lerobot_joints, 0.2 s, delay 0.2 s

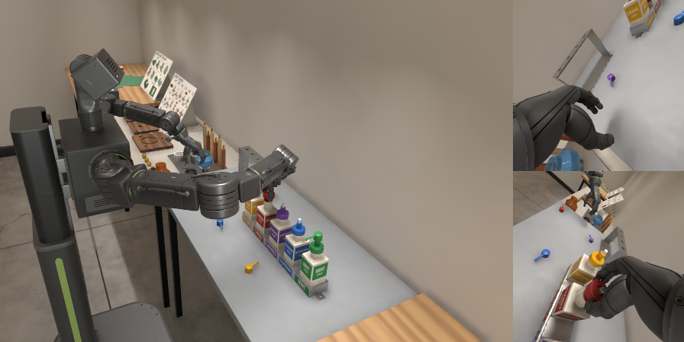R joints 104 56 -106 90 126 -60 -50, 537 -219 168, 0 0 -100, 27 96 0, 32, tips 13 16 104, 20 60 105, 5 62 105, -8 36 47, -18 35 42. L joints 83 81 -93 125 72 -47 20, 452 269 90, 0 0 -100, -87 50 0, 45, tips 12 -11 104, 20 -68 105, 5 -68 106, -8 -34 55, -18 -33 50. Torso joints 639. Base. Camera -46 -1177 829, 43 78 -45, 88 -47 4
{"right_j1.pos": 104.4, "right_j2.pos": 55.9, "right_j3.pos": -105.9, "right_j4.pos": 89.7, "right_j5.pos": 125.8, "right_j6.pos": -59.9, "right_j7.pos": -50.4, "right_grip.pos": 40, "right_thumb_x.pos": 12.7, "right_thumb_y.pos": 16.0, "right_thumb_z.pos": 104.1, "right_index_x.pos": 19.6, "right_index_y.pos": 60.4, "right_index_z.pos": 104.9, "right_middle_x.pos": 5.3, "right_middle_y.pos": 61.6, "right_middle_z.pos": 105.2, "right_ring_x.pos": -8.4, "right_ring_y.pos": 35.8, "right_ring_z.pos": 46.6, "right_little_x.pos": -18.2, "right_little_y.pos": 35.3, "right_little_z.pos": 42.2, "left_j1.pos": 83.1, "left_j2.pos": 80.8, "left_j3.pos": -93.2, "left_j4.pos": 124.5, "left_j5.pos": 71.6, "left_j6.pos": -46.9, "left_j7.pos": 19.7, "left_grip.pos": 56, "left_thumb_x.pos": 12.4, "left_thumb_y.pos": -10.6, "left_thumb_z.pos": 104.2, "left_index_x.pos": 19.9, "left_index_y.pos": -68.1, "left_index_z.pos": 105.2, "left_middle_x.pos": 5.4, "left_middle_y.pos": -68.2, "left_middle_z.pos": 105.5, "left_ring_x.pos": -8.3, "left_ring_y.pos": -33.6, "left_ring_z.pos": 55.2, "left_little_x.pos": -17.8, "left_little_y.pos": -33.0, "left_little_z.pos": 49.8, "t1.pos": 639.4, "forward.pos": 0.0, "left.pos": 0.0, "turn_left.pos": 0.0}

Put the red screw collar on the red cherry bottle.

{"right_j1.pos": 103.8, "right_j2.pos": 55.9, "right_j3.pos": -106.0, "right_j4.pos": 89.8, "right_j5.pos": 125.6, "right_j6.pos": -59.3, "right_j7.pos": -50.7, "right_grip.pos": 6, "right_thumb_x.pos": 13.8, "right_thumb_y.pos": 32.6, "right_thumb_z.pos": 101.0, "right_index_x.pos": 19.0, "right_index_y.pos": 51.1, "right_index_z.pos": 103.3, "right_middle_x.pos": 5.3, "right_middle_y.pos": 51.1, "right_middle_z.pos": 102.5, "right_ring_x.pos": -8.5, "right_ring_y.pos": 36.0, "right_ring_z.pos": 46.4, "right_little_x.pos": -17.9, "right_little_y.pos": 35.3, "right_little_z.pos": 42.2, "left_j1.pos": 83.2, "left_j2.pos": 80.7, "left_j3.pos": -93.1, "left_j4.pos": 124.5, "left_j5.pos": 71.7, "left_j6.pos": -47.0, "left_j7.pos": 19.7, "left_grip.pos": 56, "left_thumb_x.pos": 12.5, "left_thumb_y.pos": -10.4, "left_thumb_z.pos": 104.1, "left_index_x.pos": 19.9, "left_index_y.pos": -67.6, "left_index_z.pos": 105.2, "left_middle_x.pos": 5.4, "left_middle_y.pos": -68.2, "left_middle_z.pos": 105.5, "left_ring_x.pos": -8.3, "left_ring_y.pos": -33.6, "left_ring_z.pos": 55.0, "left_little_x.pos": -17.6, "left_little_y.pos": -33.0, "left_little_z.pos": 49.9, "t1.pos": 639.1, "forward.pos": 0.0, "left.pos": 0.1, "turn_left.pos": 0.0}
